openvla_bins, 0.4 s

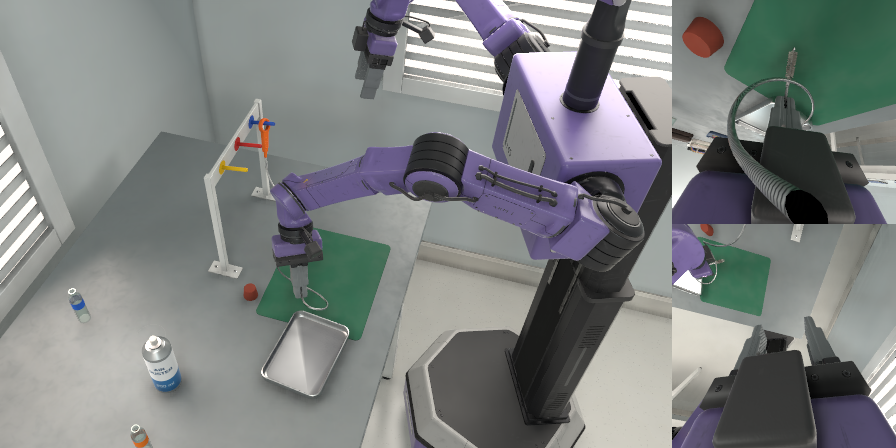R 60 -284 1314, -21 69 69, -14 -72 68, 56. L -74 136 1350, 4 91 41, 97 -13 20, 3. Base. Camera 1131, 1 -68 -73

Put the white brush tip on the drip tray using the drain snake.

128 128 128 128 128 128 152 133 138 104 120 105 82 1 128 128 128
